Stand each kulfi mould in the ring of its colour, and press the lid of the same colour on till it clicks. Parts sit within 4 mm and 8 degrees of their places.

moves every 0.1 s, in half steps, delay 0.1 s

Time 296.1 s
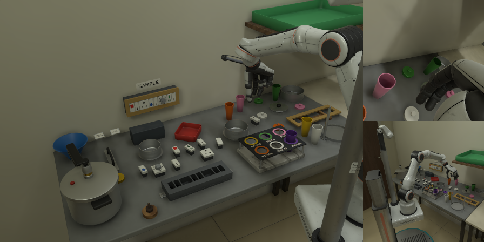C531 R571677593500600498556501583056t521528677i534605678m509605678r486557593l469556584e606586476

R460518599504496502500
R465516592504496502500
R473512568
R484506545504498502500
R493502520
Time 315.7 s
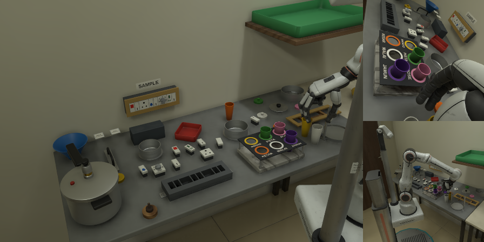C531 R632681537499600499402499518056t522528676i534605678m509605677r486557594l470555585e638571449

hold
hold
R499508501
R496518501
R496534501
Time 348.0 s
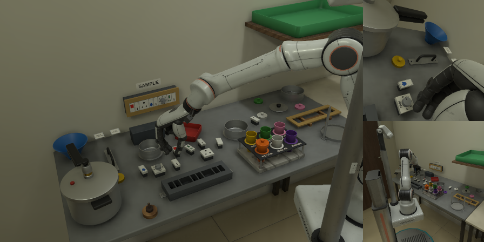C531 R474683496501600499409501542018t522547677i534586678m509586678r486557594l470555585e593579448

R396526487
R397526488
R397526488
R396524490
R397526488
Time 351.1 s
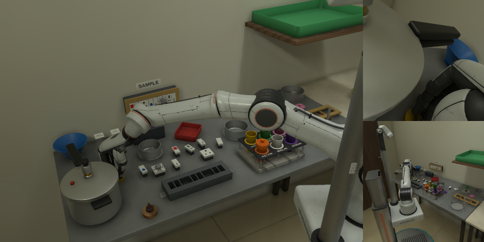C531 R425703493500600500409500542003t522554677i534579678m509578678r486557588l470557578e555619454

R548422511r500501496l500501497
R571428516500506500500
R585452519500512500500r499501496l500501497
R598468521499520499500
R605476523499524499500
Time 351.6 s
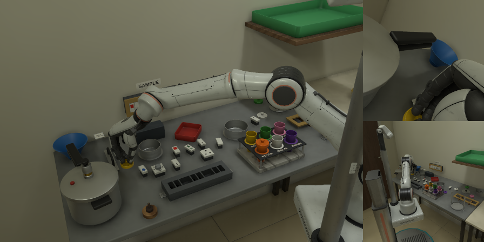C531 R438688496499600500411499546003t522554677i534579678m509577678r486558583l470558575e567601452

R605482523500522497500r500502498l500501499
R608488526500520497500
R608488523499518496500
R608488523499518496500
R606488525502518496500
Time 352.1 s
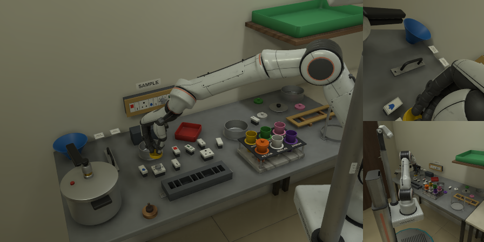C531 R470683503498600500423499564003t522554677i534579678m509577678r486560580l469560572e591580448

R606488525502518496500
R606488525499518496500
R606488525499518496500
R606488525500518497500
R609488525500518497500
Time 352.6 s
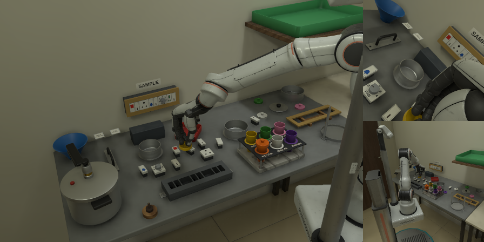C531 R496680509498600500434499575003t522554677i534579678m509577678r486560580l469560572e607573444

R609488525500518497500
R606488525500518497500
R606488525499518496500
R606486525499518496500
R606486525500518497500
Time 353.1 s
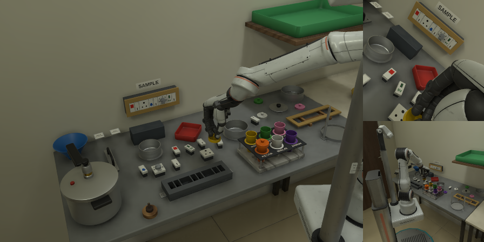C531 R524677515498600500447499585003t522554677i534579678m509577678r486560580l469560572e625569436

R606488525500518497500
R606488525500518497500
R599488523500518497500
R578490518500514497500t500511496r499501499
R549494512502508496500
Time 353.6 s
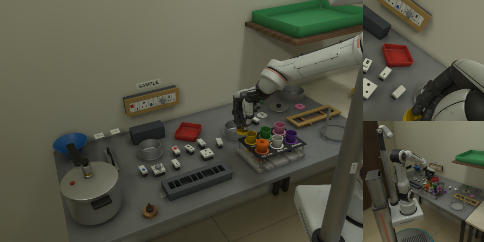C531 R554674521498600500463500593003t522554677i534579678m509577678r486560580l469560572e639569423

R525496507
R510498502500502497500
hold
hold
R500510500
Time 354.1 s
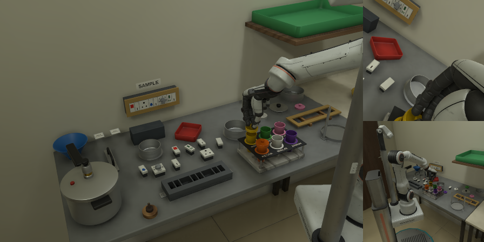C531 R559673522499600500466500594003t522554676i534579678m509577678r485561579l469560572e640569422

R501522499
R503528497
R501524499500500500500
R503524500
R503526500
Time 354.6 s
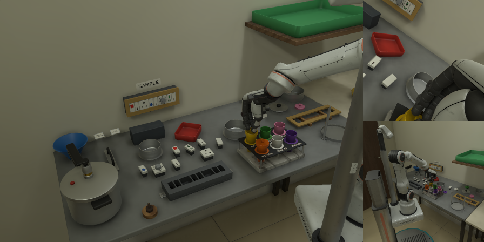C531 R559679522500600500466500594003t522554676i534579678m509577678r485561579l469560572e638569425

R503526500
R504536499
R504536499t501513497r500501500
hold
R506526500
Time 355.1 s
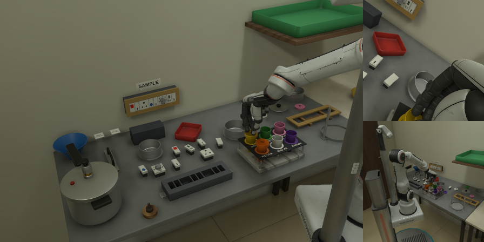C531 R559680522499600500465500594003t522553676i534578677m509576677r485561579l469560572e637569425

R506512500
R506492500
R506470500
R501458501
R503464500
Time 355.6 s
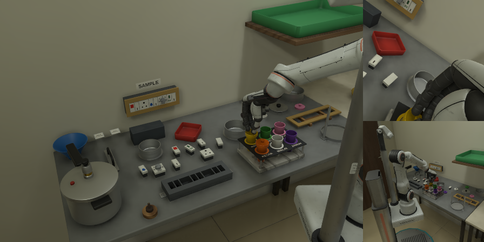C531 R559676522500600500466500594002t522554677i534579678m509577678r485561580l469560572e639569423

R501480499
hold
hold
hold
R501514501
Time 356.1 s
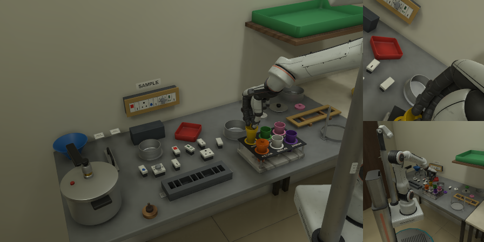C531 R559673522500600500466500594002t522555677i534579678m509577678r485561580l469560572e640569422

R504530502t500509497i499496499m500496498
R504536502t500503499i500499499m500499499
R503528500t500499500i500501500m500501500
R503516500t500499500i500501500m500501500
R503504500t500498500i500502500m500502500
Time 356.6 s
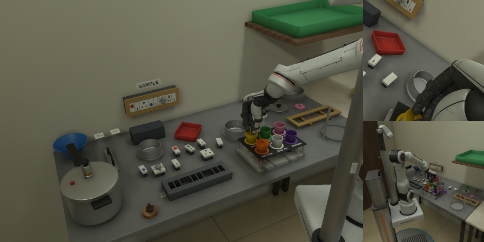C531 R559680522500600500466500594005t523553677i534580678m509578678r485561580l469560572e638569424

Rt500498500i500502500m500503500
Rt500494500i500505500m500507500r500499502l500499502
Rt499492500r500500505l500500504
Rr500498505l501498505
R501498499t498495500r501495506l502497508
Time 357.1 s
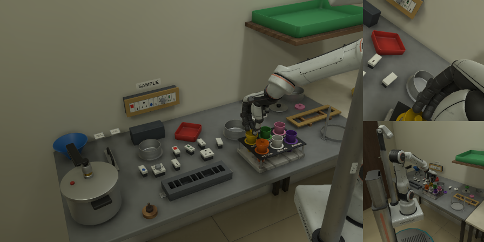C531 R559680523500600500466500594017t522547677i534585678m509585678r486560583l468559576e638569425

R501484499t499500500i499502501r500497506l501497505
R507466505t500502500r500498505l501498504
R526454528i499500500l500500503
R550458555i500499499r500500503
R566480572500504500500l501500502
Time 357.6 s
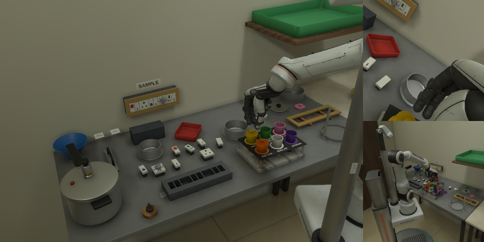C531 R565672528500600500466500594018t521546677i533586678m509586678r486556591l469556584e639569422

R572502578501510501500r500501502
R573516580503510500500
R574522581503510500500
R574524581503508500500
R576524580504508499500
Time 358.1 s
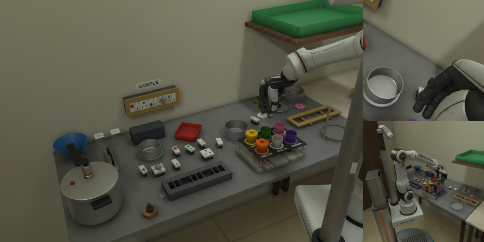C531 R582675548499600500473500596018t521546677i533586678m509586678r486557593l470556585e633569428

R576524580504508499500
R574524578504508499500
R576526580503508497500
R573524580503508497500
R573524580504508499500
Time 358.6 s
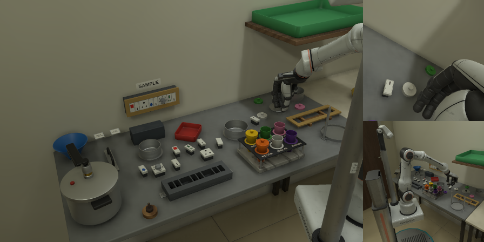C531 R602682570499600501479499598018t521546677i533586678m509586678r486557593l470556585e630570445

R576524580504508499500
R576526580504506499500
R573524580503506500500
R573524580503508500500
R572524578504508499500
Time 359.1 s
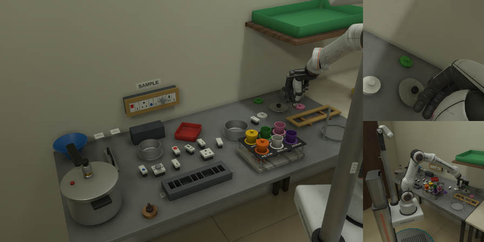C531 R623688592499600502485498599018t521546677i533586678m509586678r486557593l470556585e632575465

R570524577504508499500
R566522572504508499500
R550516555
R532510535504504499500
R513504518
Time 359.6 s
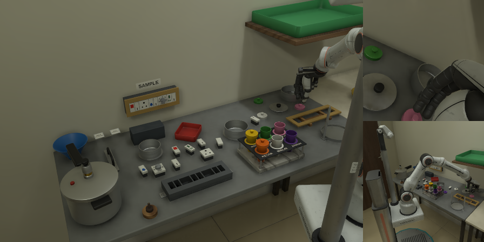C531 R640694611499600503491497600018t521546677i533586678m509586678r486557593l470556585e638586483

hold
R499498499
hold
hold
hold
hold
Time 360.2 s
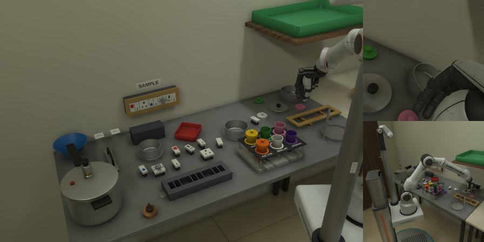C531 R641695611500600504491496600018t521546677i533586678m509586678r486557593l470556585e638586484

R499498499
hold
R500498497
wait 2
R498508504
R498518510
R497532511
R498540510t500503500i500499500m500498500
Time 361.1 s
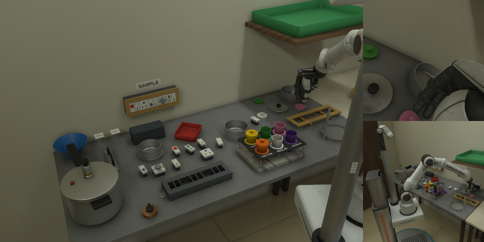C531 R640697612500600504491496600018t521546677i533586678m509586678r486557593l470556585e638587485

R498536504t500505500i500496500m500495500
R500522500t500505500
Rt500505500i500496500m500495500
R500504497t500505500i500496500m500495500
Rt500506499i500496500m500498500
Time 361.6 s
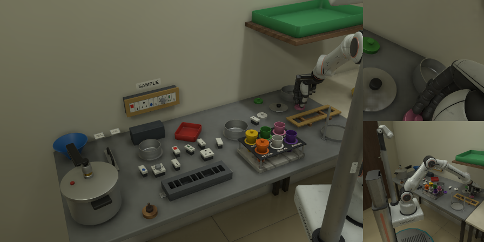C531 R640704614500600504491496600009t521551677i533582678m509581678r486557593l470556585e638590489

Rt500504499i500496500m500501499
Rt500501499i500496500
Rt500504499i500500499m500497499
Rt501508498i499499499m499494499r500501498l500500498
Rt501513496i499497498m499493498r500500496l501500496
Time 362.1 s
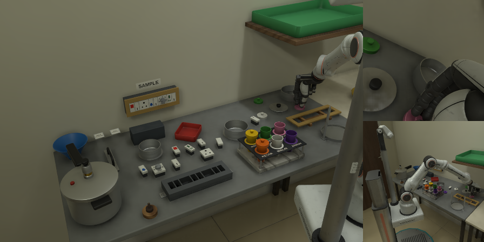C531 R640704614500600504491496600005t521553677i534578678m509580678r486557593l470556585e638591489

R500500497t501513496i499496499r500500496
R499488496r500500496l501501496
R495472488i499496499r500500496l501501496
R480452467i499495498r500501496
R466442442r500501496l500501497
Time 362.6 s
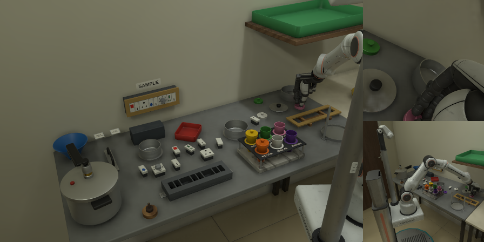C531 R639702613500600504491496600003t522555676i533578678m509579678r486557587l470556579e638589487

R457442426r499501496l500501497
R453448419497500500500
R450452418t500511497r499501497l500501497
R453454419
R451456417494498500500
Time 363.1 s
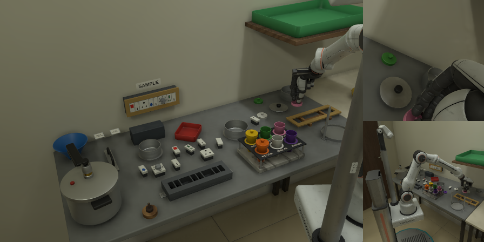C531 R627688595500600505492495600002t522555677i533578677m509579678r486558582l470558575e633576467

R450456416r500502499l500501499
R450456416
R451456417496500501500
R451454417r500502499
R450454418
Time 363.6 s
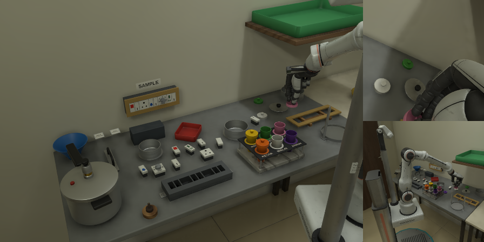C531 R614676573500600504491496600002t522555677i533578677m509579678r486560580l469559573e631570444

R450456416494500500500
R450460416
R449464414
R450476416494500500500
R453506421
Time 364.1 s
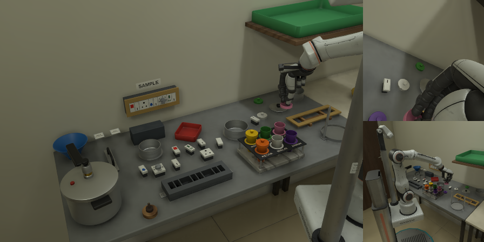C531 R600665551500600502491498600002t522555677i533578677m509579678r486561579l469559573e635569422

R460536436
R476546459
R491538484
R499522496
hold
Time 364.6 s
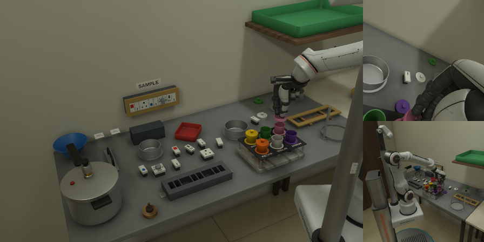C531 R591672537500600501491499600002t522555677i533578677m509579678r486561579l469559573e639570416

hold
hold
hold
R501500501
hold
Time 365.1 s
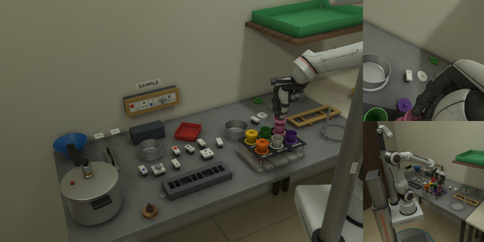C531 R591673537500600500491500600002t522555677i533578677m509579678r486561579l469559573e639570417

R503500500
hold
hold
hold
R501510499
R503522497t499511497
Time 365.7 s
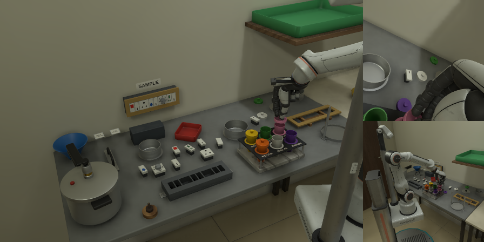C531 R591673537500600500491500600002t522555677i533578677m509579678r486561579l469559573e639570417

R503526497
R501524499
R501526499
R501526499
R503528500
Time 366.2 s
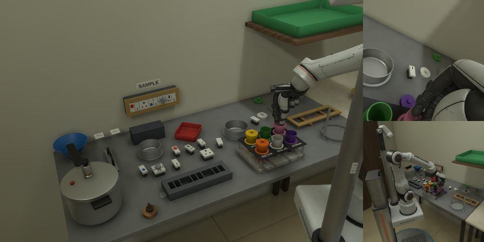C531 R591679537500600500491500600002t521555677i533577677m509579678r486561579l469559573e637569419

R503536500
R504536499t502512496i499498499
hold
R504526499
R504512499
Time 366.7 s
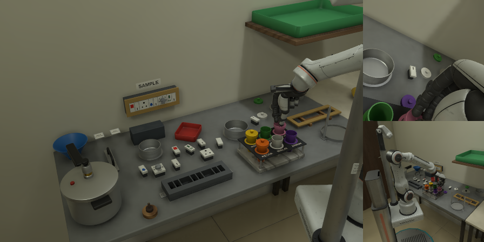C531 R591680536499600500491500600002t521554677i533577677m508578677r486561579l469559573e637569420

R506490500
R504468502
R501458501
R501466499
R501482499t499510497i499495499
